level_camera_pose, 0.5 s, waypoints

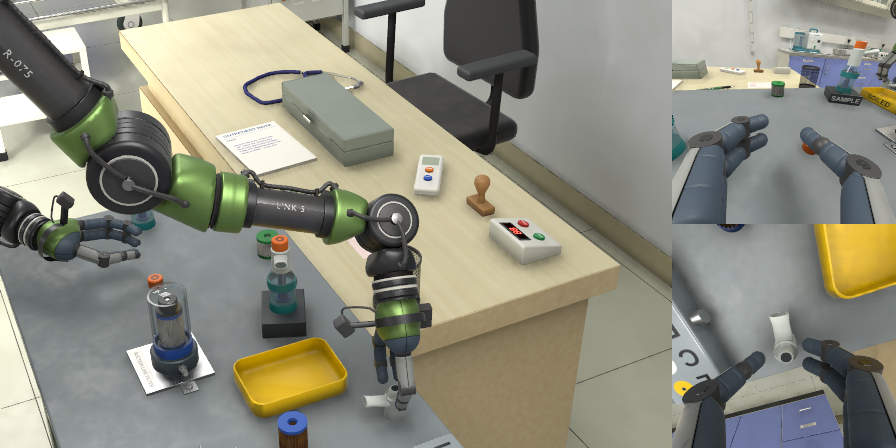R 71 921 1035, 0 100 0, -21 0 98, 40, tips 0 -29 145, 12 28 147, -12 27 146. L -365 920 1402, 97 21 14, 14 0 -99, 35, tips 0 27 146, 12 -25 146, -12 -25 146. Camera 976, -1 53 85, 100 1 0
R518730509500600500479500598040t500500500i500500500m500500500 L409730601597521514514500401035t500500500i500500500m500500500

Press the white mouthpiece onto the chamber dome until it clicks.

R517737509500600500479500598040
